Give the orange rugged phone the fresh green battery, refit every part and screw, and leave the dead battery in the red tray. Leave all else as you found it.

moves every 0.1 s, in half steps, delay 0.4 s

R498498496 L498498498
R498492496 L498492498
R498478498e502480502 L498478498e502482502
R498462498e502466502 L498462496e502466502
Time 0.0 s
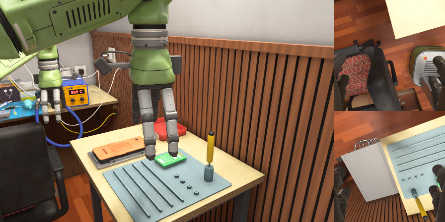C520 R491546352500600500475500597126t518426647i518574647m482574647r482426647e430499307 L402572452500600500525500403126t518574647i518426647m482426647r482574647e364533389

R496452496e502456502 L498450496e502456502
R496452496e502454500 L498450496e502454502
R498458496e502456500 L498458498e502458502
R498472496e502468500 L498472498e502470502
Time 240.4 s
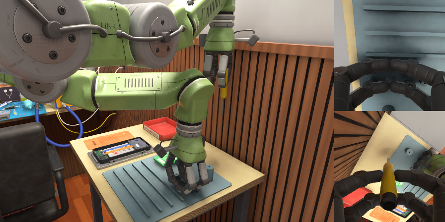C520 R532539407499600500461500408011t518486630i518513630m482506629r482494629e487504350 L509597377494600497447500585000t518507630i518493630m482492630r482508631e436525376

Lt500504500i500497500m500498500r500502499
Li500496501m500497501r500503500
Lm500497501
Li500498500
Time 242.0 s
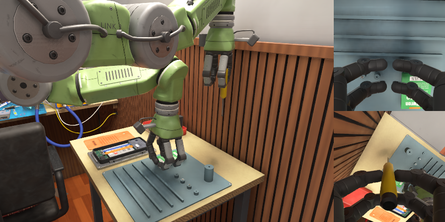C520 R532539407499600500461500408011t518486630i518513630m482506629r482494629e487504350 L495590395495600496447501585006t518511631i518489630m482489631r482511631e424528381

L436498580
L438498580
L444498571
L455498555
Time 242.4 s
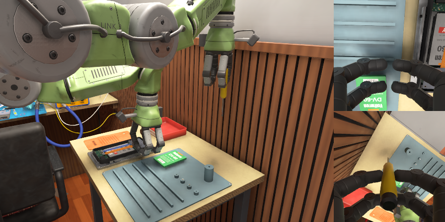C520 R532539407499600500461500408011t518486630i518513630m482506629r482494629e487504350 L481589413495600496447501585006t518511631i518489630m482489631r482511631e414531386

L463498541
L471498533
L479502523
L490510512
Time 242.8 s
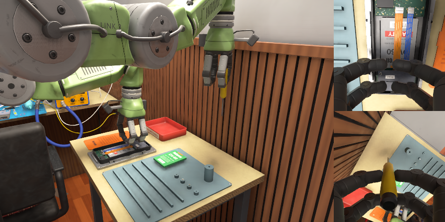C520 R532539407499600500461500408011t518486630i518513630m482506629r482494629e487504350 L469589429495600496447501585006t518511631i518489630m482489631r482511631e407531389

L496512504
hold
hold
hold
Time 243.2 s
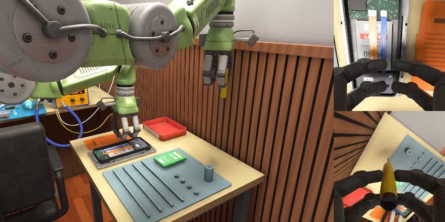C520 R532539407500600500461500408011t518486630i518513630m482506629r482494629e487504350 L463590435494600496447500585006t518511631i518489630m482489631r482511631e405531391

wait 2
L498508498
Rt500508497i500486492 L498516498
L498514498
L498510498
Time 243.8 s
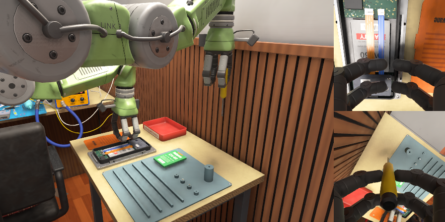C520 R532539407500600500461500408011t518486630i518513630m482506629r482494629e487504350 L463591436494600496447500585006t518511631i518489630m482489631r482511631e405532391

hold
hold
hold
Lt500494499i500505500m500505499r500495500
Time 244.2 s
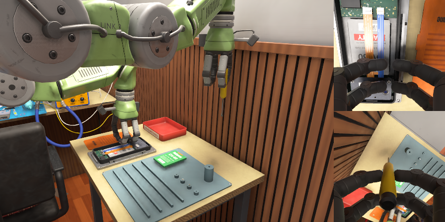C520 R532539407500600500461500408011t518486631i518513630m482506629r482494629e487504350 L463594436494600496447500585006t518511631i518489630m482489631r482511631e405532391

hold
Lt500495500i500505500m500505500
Lt500501500i500501500m500501500r500499500
Lt500500499i500502498m500503498r500497498
hold
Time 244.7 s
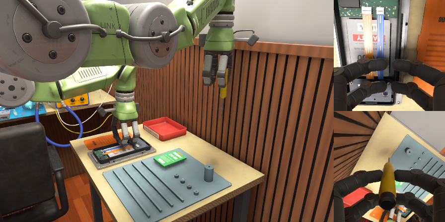C520 R532539407500600500461500408011t518486631i518513630m482506629r482494629e487504350 L463594436494600496447500585004t518510631i518490630m482490631r482510630e405533391

Lt500496497i500507495m500508495r500492495
Lt500495497i500507496m500509495
Lt500500499i500501499m500503498r500497498
L498496498
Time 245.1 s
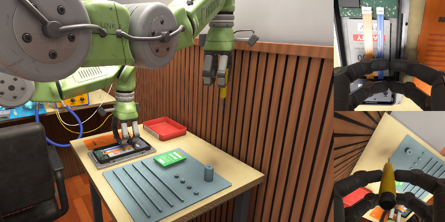C520 R532539407500600500461500408011t518486631i518513630m482506629r482494629e487504350 L463594436494600497447500585000t518507630i518493630m482492631r482508631e405533391

L498490498
Lt500499500e506478504
L498494498
hold
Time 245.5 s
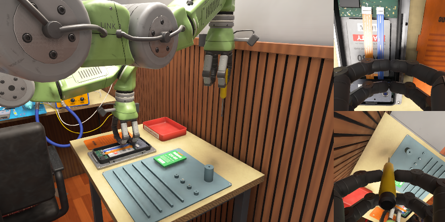C520 R532539407500600500461500408011t518486631i518513630m482506629r482494629e487504350 L463594436494600496447500585000t518506629i518494629m482492631r482508630e405533391

hold
Rt500509495
hold
hold
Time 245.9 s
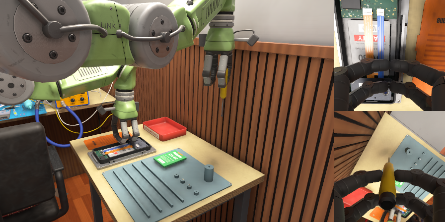C520 R532539407500600500461500408011t518486631i518513630m482506629r482494629e487504350 L463593436494600496447500585000t518507630i518494629m482492631r482508630e405531391

L508488488
L519480474e510488496
L535486451e516490490
L550496427e522498487
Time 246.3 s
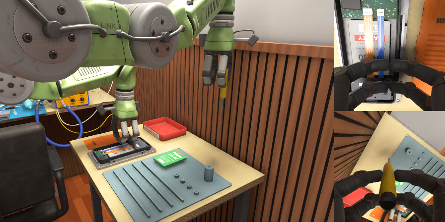C520 R532539407500600500461500408011t518486631i518513630m482506629r482494629e487504350 L463593436494600496447500585000t518507630i518494629m482492631r482508630e405531391

L560500416e528502485
L564500416e534498485
L562502416
L562500416
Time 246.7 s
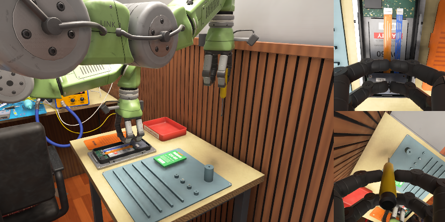C520 R532539407500600500461500408011t518486631i518513630m482506629r482494629e487504350 L469591429494600497447500585000t518507630i518494629m482492631r482508630e406530390

L562500416
L562500416
L562500416
L562500416
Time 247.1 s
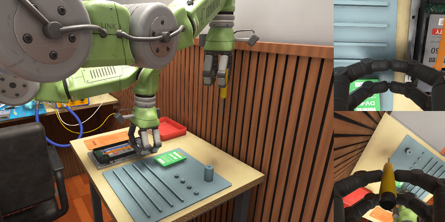C520 R532539407500600500461500408011t518486631i518513630m482506629r482494629e487504350 L483591411494600497447499585000t518507630i518494629m482492631r482508630e413530386

L560500418
L558500421
L548500433
Ri500487493 L537500449
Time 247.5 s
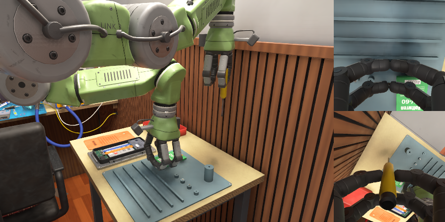C520 R532539407500600500461500408011t518486631i518513630m482506629r482494629e487504350 L496591393494600497447499585000t518507630i518494629m482492631r482508630e422528382

L529504461
L523504469
L513510480
L502512492
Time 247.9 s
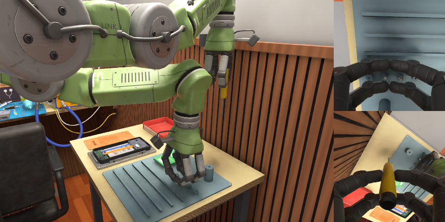C520 R532539407499600500461500408011t518486631i518513630m482506629r482494629e487504350 L508592377493600497447499585000t518507630i518494629m482492631r482508630e434524376

L498508498
hold
hold
hold
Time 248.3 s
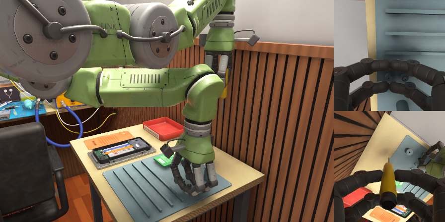C520 R532539407499600500461500408011t518486631i518513630m482506629r482494629e487504350 L513594371494600497447499585000t518507630i518494629m482492631r482508630e439522374

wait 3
L496500500
L496502500
L496502500
hold
hold
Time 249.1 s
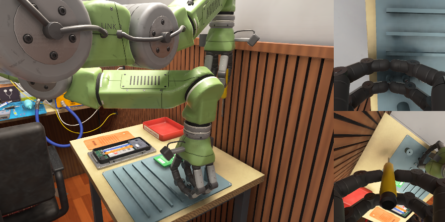C520 R532539407499600500461500408011t518486631i518513630m482506629r482494629e487504350 L513595371494600497447500585000t518507630i518494629m482492631r482508630e439522374

hold
L498500500
hold
L498500500
L498500500
L498500500
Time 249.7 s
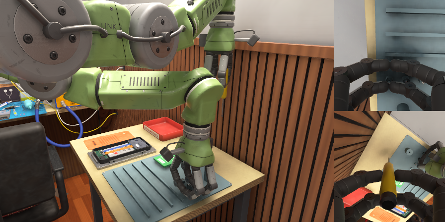C520 R532539407499600500461500408011t518486631i518513630m482506629r482494629e487504350 L512595371494600497447500585000t518507630i518494629m482492631r482508630e439523374

L498500500
L498500500
hold
hold
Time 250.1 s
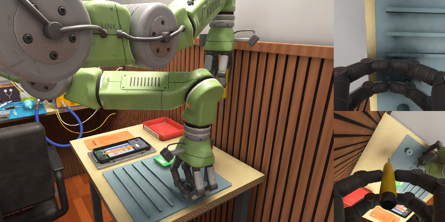C520 R532539407499600500461500408011t518486631i518513630m482506629r482494629e487504350 L512596371494600496447500585000t518507630i518494629m482492631r482508630e439522374

hold
hold
hold
hold
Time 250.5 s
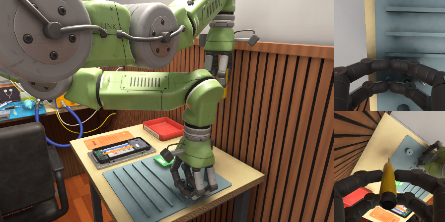C520 R532539407499600500461500408011t518486631i518513630m482506629r482494629e487504350 L513596371494600496447500585000t518507630i518494629m482492631r482508630e439522374

hold
L496498500
hold
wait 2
L498500500
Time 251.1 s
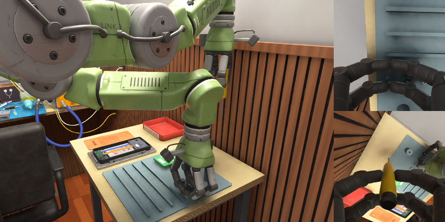C520 R532539407499600500461500408011t518486631i518513630m482506629r482494629e487504350 L513596371494600497447500585000t518507630i518494629m482492631r482508630e439522374

L498502500
hold
hold
hold
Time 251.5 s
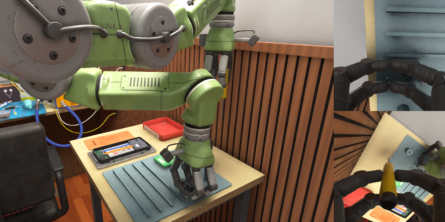C520 R532539407499600500461500408011t518486631i518513630m482506629r482494629e487504350 L512596371494600497447500585000t518507630i518494629m482492631r482508630e439523374

hold
hold
hold
L498500500
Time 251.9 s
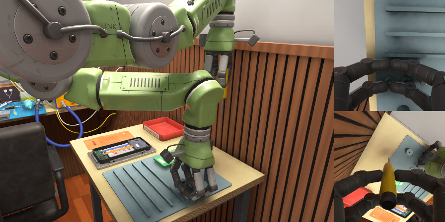C520 R532539407499600500461500408011t518486631i518513630m482506629r482494629e487504350 L513596371494600497447500585000t518507630i518494629m482492631r482508630e439523374

hold
L496500500
hold
hold
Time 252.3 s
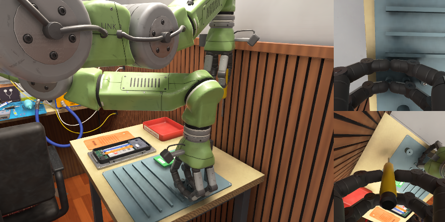C520 R532539407499600500461500408011t518486631i518513630m482506629r482494629e487504350 L512596371494600497447500585000t518507630i518494629m482492631r482508630e439523374

hold
hold
hold
hold
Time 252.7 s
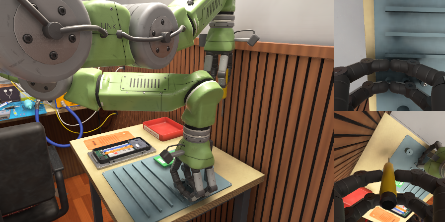C520 R532539407499600500461500408011t518486631i518513630m482506629r482494629e487504350 L512597371494600497447500585000t518507630i518494629m482492630r482508630e439523374

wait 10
Lr500497499
Lt501500500i500501500m500502499r500498499
Lt500502501i500498501m500499500r500501500
Lt500503501i500496501m500497500r500503500
Rt500509494i500487494 Lt500503500
Lt500502500
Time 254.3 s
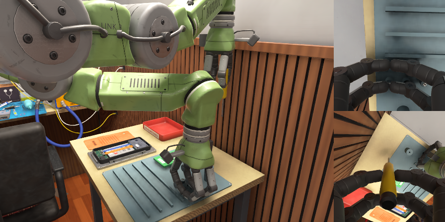C520 R532539407499600500461500408011t518486631i518513630m482506629r482494629e487504350 L512597371494600497447500585000t518507630i518494629m482492630r482508630e439523374

L498498500
L498490500i500499500
L498478500
L498472500
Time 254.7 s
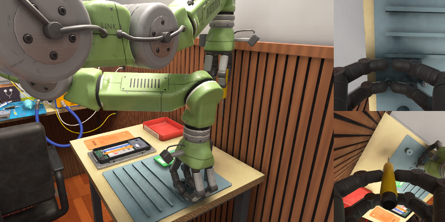C520 R532539407499600500461500408011t518486631i518513630m482506629r482494629e487504350 L512597371494600497447500585004t518510630i518490630m482490630r482510630e439523374

L496474500
L496484500
L498492500
hold
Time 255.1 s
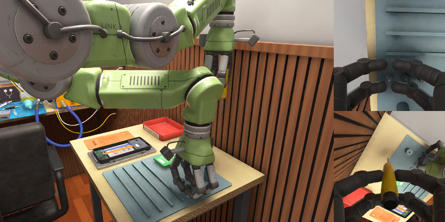C520 R532539407499600500461500408011t518486631i518513631m482506629r482494629e487504350 L513594372494600497447500585005t518511630i518489631m482489630r482511630e439522374

hold
L494474504t500502500i500498500m500498500r500502500
L488452512500504498500t500507500i500493500m500493500r500507500
L469458537502514494500t500513500i500487500m500487500r500513500
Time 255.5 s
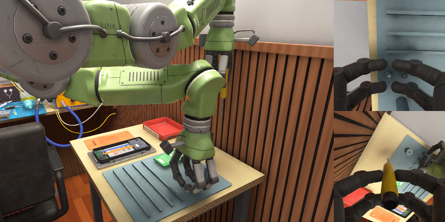C520 R532539407499600500461500408011t518486631i518513631m482506629r482494629e487504350 L512591372494600497447500585005t518511630i518489631m482489630r482511630e439522374

L446480565504526492500t500516501i500484500m500484500r500517500
L436492580506530490500t500517503i500482504m500482504r500518504
L434496586506532488500t500514507i500484508m500484508r500516508
L434498586504532488500
